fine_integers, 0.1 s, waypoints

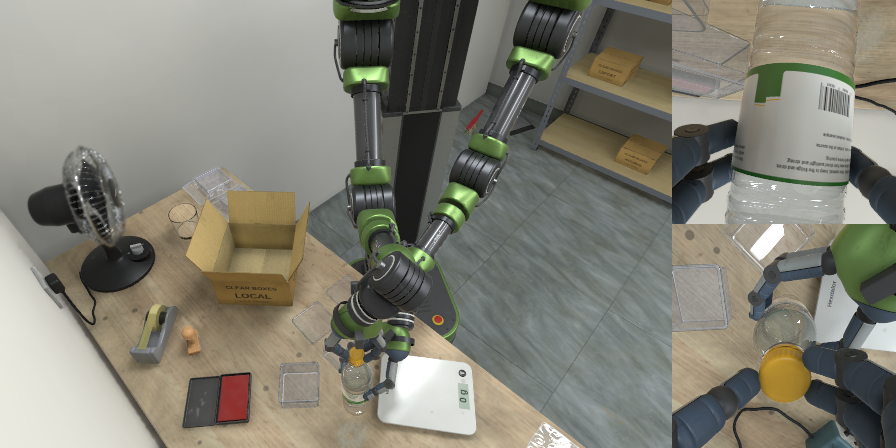R 653 -338 1087, 1 3 -100, 7 100 3, 25, tips 0 -22 145, 12 20 146, -12 19 146. L 654 -335 964, 44 -76 -47, 87 50 0, 57, tips 0 41 145, 12 -34 147, -12 -32 147. Camera 1039 -433 1867, -68 10 -72, 15 99 -1
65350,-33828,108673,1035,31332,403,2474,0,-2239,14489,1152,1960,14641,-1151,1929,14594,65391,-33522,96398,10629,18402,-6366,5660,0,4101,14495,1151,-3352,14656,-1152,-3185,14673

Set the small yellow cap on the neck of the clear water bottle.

65353,-33824,108675,678,31315,423,2813,0,-2439,14499,1151,2239,14648,-1151,2172,14597,65375,-33540,96534,10571,18448,-6399,4172,0,2262,14221,1151,-1865,14349,-1151,-1690,14358
